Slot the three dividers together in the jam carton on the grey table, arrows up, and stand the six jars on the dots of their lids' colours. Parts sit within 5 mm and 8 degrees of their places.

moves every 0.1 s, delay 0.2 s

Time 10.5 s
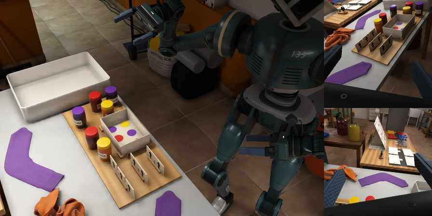C540 R470634502419516443441467574110e511688574 L565687420410530531541541581110e668718425

hold
B501498497
B504493489
B509485477
B513478466
B516472457
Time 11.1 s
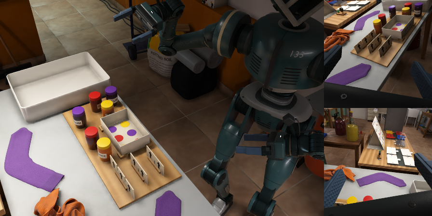C540 R467633507417516446444467576110e510688578 L560686422411530534544541580110e662718424

B518468452
B520466448
B520465447
B519466448
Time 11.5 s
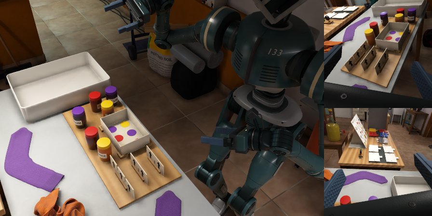C540 R453634532411516458455467583110e506688595 L533687434416530546555541573110e635718421

B517469453
B514474460
B511480469
B508487479
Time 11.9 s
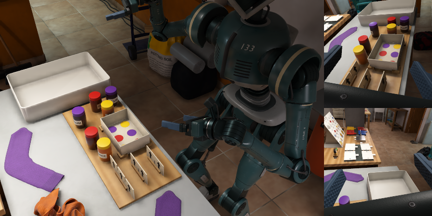C540 R443634558406516471467468589110e504688613 L508687450424530557565541565110e607718423

hold
hold
hold
hold
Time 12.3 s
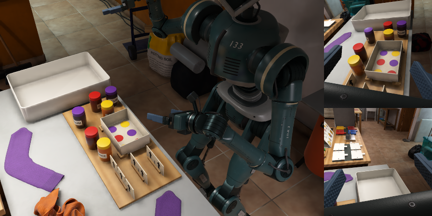C540 R441634565405516474470468590110e504688618 L502687455426530560567541562110e600718424

hold
hold
hold
R500502500 L500502500
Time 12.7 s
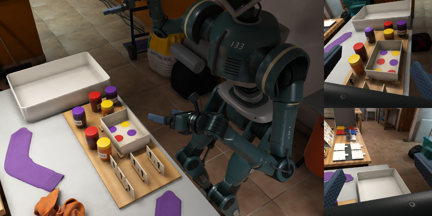C540 R441634565405516474470467590110e504688618 L502687455426530560567541562110e601718424

R500507500e500507500 L500507500e500507500
R500512500e499512500 L500512500e499513500
R500513500e499513501 L500513500e499514499
R500507500e500507501 L500507500e499508499
R500502500
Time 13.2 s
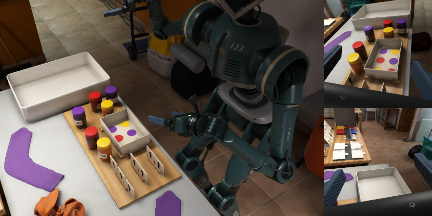C540 R441637565405516474470467590110e504692618 L502690455426530560567541562110e601722424

hold
hold
hold
hold
R500501500
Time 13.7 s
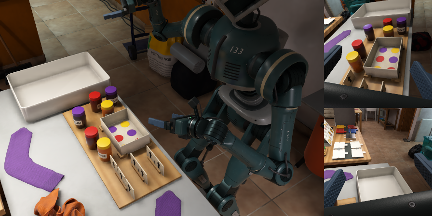C540 R441638565405516474470467590110e504692618 L502691455426530560567541562110e601723424

R498503499500499499500
R494507497499498497500e498503496
R491512494499497495500e496505494
R488516492499495493500e496507492
R486520489499494492500e496508491
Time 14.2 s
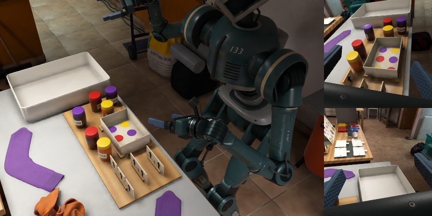C540 R439642563406520471466470589110e504694617 L502691455426530560567541562110e601723424

R484525484498492491500e495510488
R482530479498490489500e493512485
R482533474498489488500e492512483
R483535468498487488500e491512481
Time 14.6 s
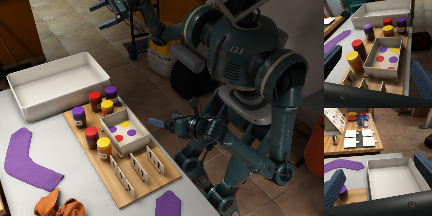C540 R432652557414532460452478585110e501698612 L502691455426530560567541562110e601723424

R485538461498485488500e490513477
R487540453498483487500e488512474
R491540446498482487500e487511472
R497540439498480488500e486510470
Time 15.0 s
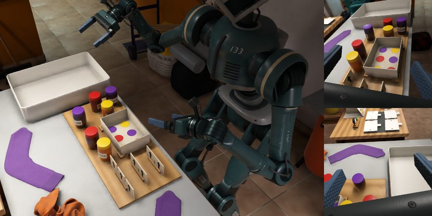C540 R425668540432545442432491573110e497703602 L502691455426530560567541562110e601723424

R502539433498478489500e486508467
R508537428498477489500
R515535425499477490500
R522533423500476491500e485500461
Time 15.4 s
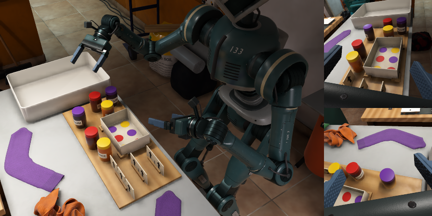C540 R426685512462552424413506548110e490706588 L502691455426530560567541562110e601723424

R528530422501475493500e485496461
R533528424501476495500e486493460
R537527427502477496500e487491459
R540525433504478497500e488488459
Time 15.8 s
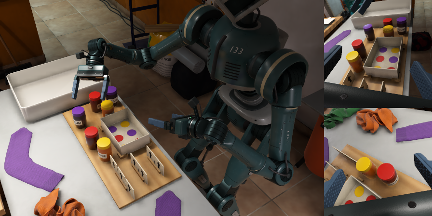C540 R437698478497556417402516514110e484705571 L502691455426530560567541562110e601722424

R541524439505479499500e489485460
R540523446505480500500e491482462
R537523454506481502500e493481464
R533523461506483504500e494480465
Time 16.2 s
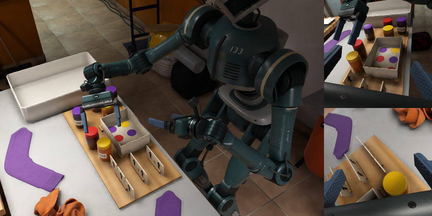C540 R454709451524561424403519484110e479699553 L502691455426530560567541562110e601723424

R529522467507485505500e496479467
R523520473507487506500e497477470
R517518479507489507500e499478472
R511517484507490508500e501479475
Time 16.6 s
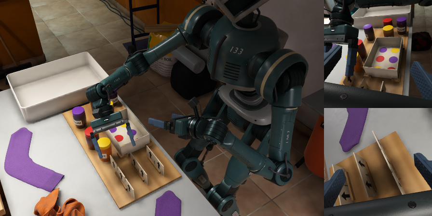C540 R467719437536570438408515464110e477689539 L502691455426530560567541562110e600723424

R506514488506492508500e501480479
R501511491505493508500e501481481
R497509493505494508500e503482484
R495506494504496508500e502484484
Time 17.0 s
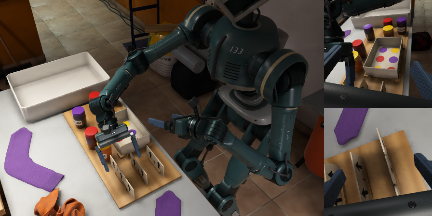C540 R470725431534579450412508453110e478681529 L502691455426530560567541562110e601723424

R494504495503497507500e503487488
R494503497503497506500e503489490
R495502498502498505500e502493494
R497501499501499503500e500494496
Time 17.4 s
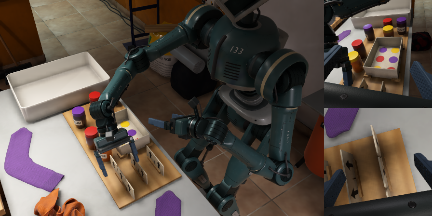C540 R468727429529585456414502448110e479675523 L502691455426530560567541562110e601723424

R498501500501500501500e500495497
R499500500501500501500e501499498
Re501502500
hold
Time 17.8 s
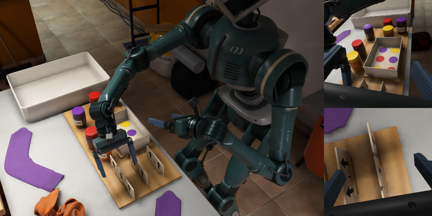C540 R467728429526587457415500448110e479673522 L502691455426530560567541562110e601723424

hold
R502508501500499499460
R504515502499499499460
R504517501499499500460
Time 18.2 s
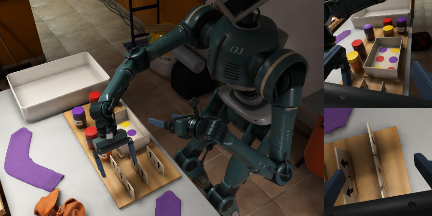C540 R467729429527587458415500447107e479674522 L502691455426530560567541562110e601723424

R501514501500500500460
R501512500500500500460
R501512500500500500460
R500513500500500500460
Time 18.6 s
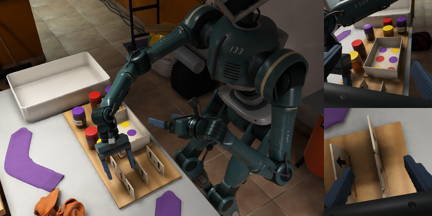C540 R468735429527586457415500447071e480678522 L502691455426530560567541562110e601723424

R499512500500500500460
R500507500500500500467
hold
hold
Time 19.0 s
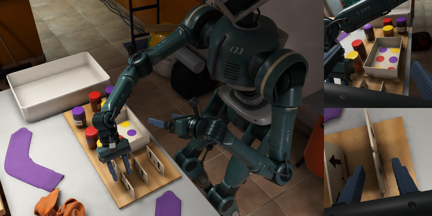C540 R468740429527586457415500447035e482680521 L502691455426530560567541562110e601723424

R500500500500500500474
hold
hold
hold
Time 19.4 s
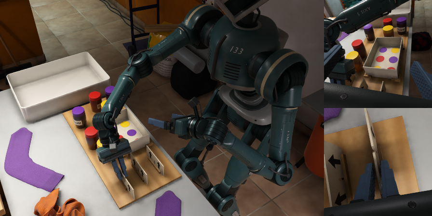C540 R468740429527586457415500447003e482680521 L502691455426530560567541562110e601723424

hold
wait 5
R501487500 L508500489
R501473500 L517500477
R501458500 L526500465
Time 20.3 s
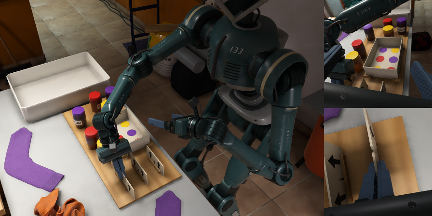C540 R468739429527586457415500447002e481679522 L503691455426530560567541562110e602722423

R500452502 L530500460e530493493
R499454513 L532501457e529493495
R499464526501500500500 L532501457e526493496
R498479541 L532500456
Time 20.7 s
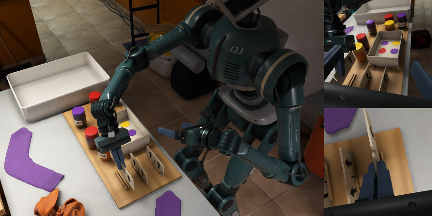C540 R468721430527586457416500447002e476671527 L514691439426530560567541562110e614719420

R499493551 L532500457
R499501556500500500500 L532501457
R499502555 L531501459
R499501555 L526500465
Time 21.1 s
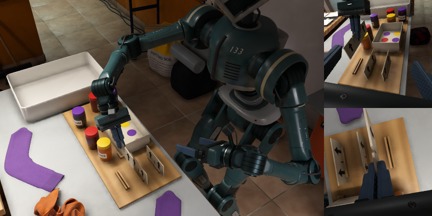C540 R468714448526587457415500447002e468669548 L528691421426530560567541562110e624716418

R499502555e499497554 L519500474
R499507555 L510501486
R499513549501500499500 L503501495
R499521530
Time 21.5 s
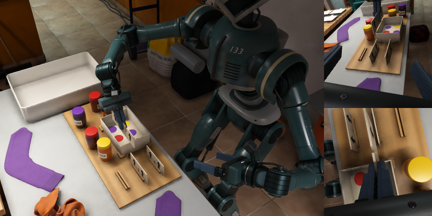C540 R468714472526587457415499447002e468669572 L538691407426530560567541562110e627713416

R499525512
R500518502
hold
hold
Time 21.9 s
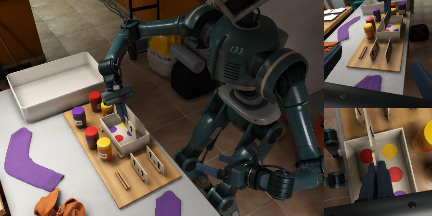C540 R467723483527587458415501447002e470672579 L538691407426530560567541562110e627713416

hold
R498497505502500501500
R497494511503500502500
R496496511503500502500
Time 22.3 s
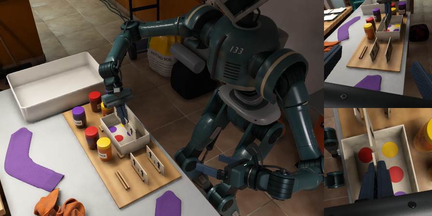C540 R467723483526587459415501447002e470672579 L538691407426530560567541562110e627713416

R496501508503500502500
R497506504
R500508501
R502507498
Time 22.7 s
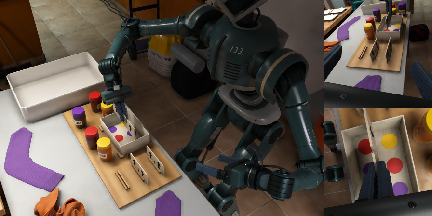C540 R466723487524590462415500447002e470671581 L538691407426530560567541562110e627713416

R503505496
R501504497499500499500
R500504499497500499500
R499507501496500498500
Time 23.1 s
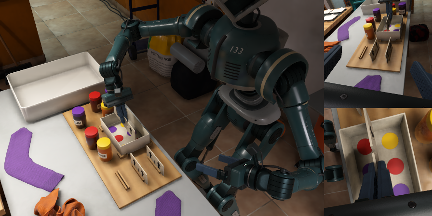C540 R467725486525589462415501447002e470672580 L538691407426530560567541562110e627713416

R499510502496500498500
R499514501497500498500
R499518501
R499520501
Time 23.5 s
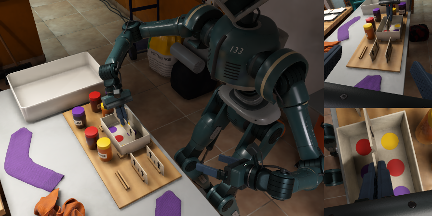C540 R466729487527586457415500447002e471675582 L538691407426530560567541562110e627713416

R500521501
R500516500
R500510500
R500505500
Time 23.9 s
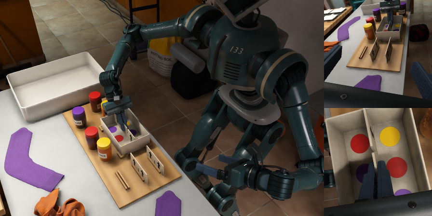C540 R466738487527586457415500447002e472678582 L538691407426530560567541562110e627713416

hold
hold
R500501500500500500510
R500501500500500500506
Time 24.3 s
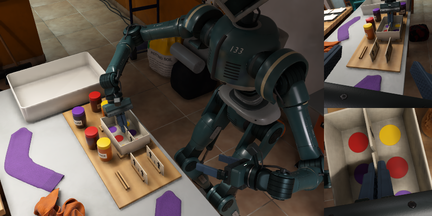C540 R466739487527586457415500447002e472678582 L538691407426530560567541562110e627713416

hold
hold
hold
hold
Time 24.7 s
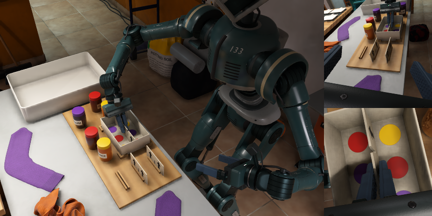C540 R466739487527586457415500447007e472679582 L538691407426530560567541562110e627713416

hold
hold
hold
hold
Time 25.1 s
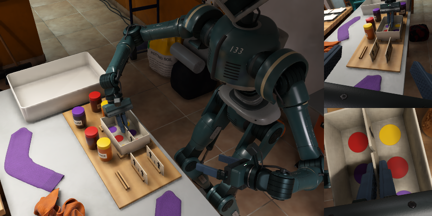C540 R466739487527586457415500447007e472679582 L538691407426530560567541562110e627713416

hold
R500500500500500500514
hold
hold
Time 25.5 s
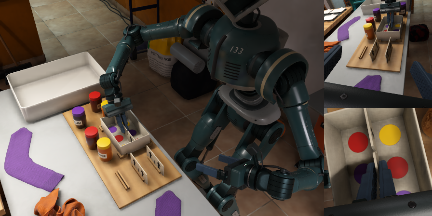C540 R466739487527586457415500447012e472679582 L538691407426530560567541562110e627713416

hold
hold
hold
R500500500500500500480
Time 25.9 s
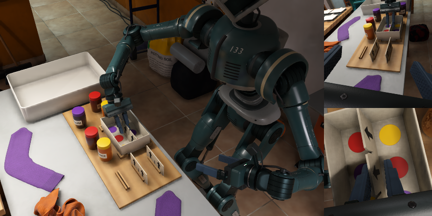C540 R466739487527586457415500447021e472679582 L538691407426530560567541562110e627713416

hold
hold
hold
hold
hold
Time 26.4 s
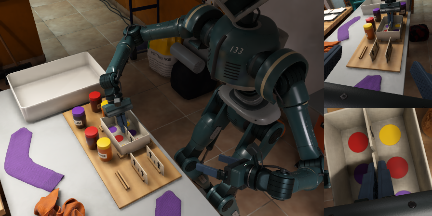C540 R466739487527586457415500447003e472679582 L538691407426530560567541562110e627713416

R500500500500500500506
hold
hold
hold
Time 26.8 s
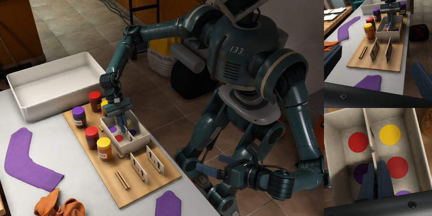C540 R466739487527586457415500447007e472679582 L538691407426530560567541562110e627713416

hold
hold
hold
R500500500500500500513
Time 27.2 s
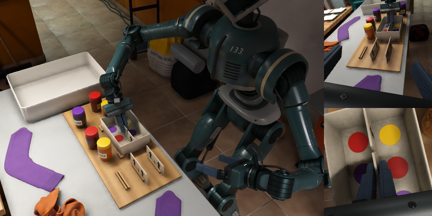C540 R466739487527586457415500447007e472679582 L538691407426530560567541562110e627713416

hold
hold
hold
hold
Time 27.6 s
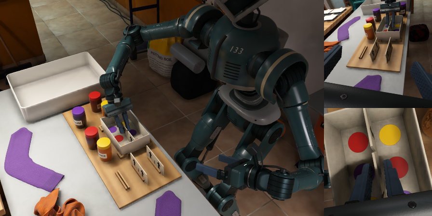C540 R466739487527586457415500447020e472679582 L538691407426530560567541562110e627713416

hold
R500488500
R500474500
R501462498
R503459494
R508470479
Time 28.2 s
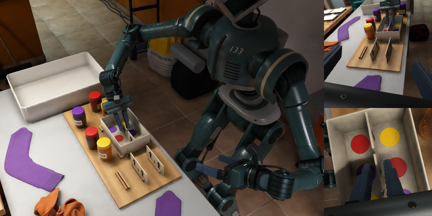C540 R466732487527586457415500447020e471675582 L538691407426530560567541562110e627713416

R514487463501499500500e491494465
R518498454
R517500453
R518500453
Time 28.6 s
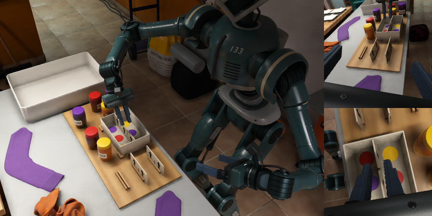C540 R470721476527587458416501446020e468672571 L538691407426530560567541562110e627713416

R518500453500501500500
R518500454
R518500453501500501500
R517500454
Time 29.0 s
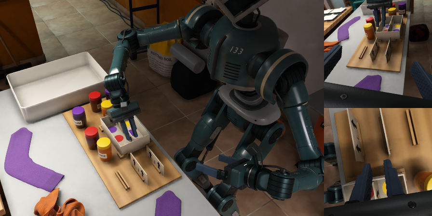C540 R478721456527587458415501447020e469673551 L538691407426530560567541562110e627713416

R517502457
R511510471
R505516486
R501513496
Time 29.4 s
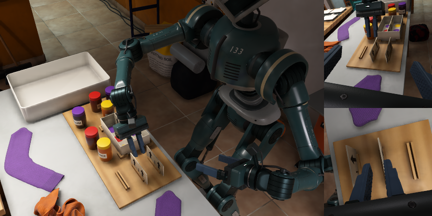C540 R485722437527587459416501446020e473673533 L538691407426530560567541562110e627713416

hold
hold
hold
hold
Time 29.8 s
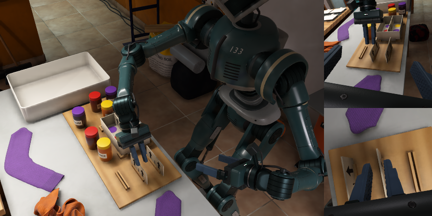C540 R486726435527587459416501446020e474675532 L538691407426530560567541562110e627713416

hold
R501510498
R502520495
R502526495
R501524497
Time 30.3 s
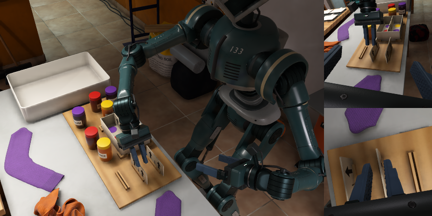C540 R486731434527587459416501446020e475677531 L538691407426530560567541562110e627713416

R500520499
R500514500
R500508500
hold
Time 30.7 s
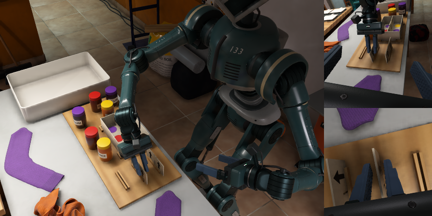C540 R487739433527587459416501446020e477681530 L538691407426530560567541562110e627713416

R500500500
R500500500500500500480
hold
hold
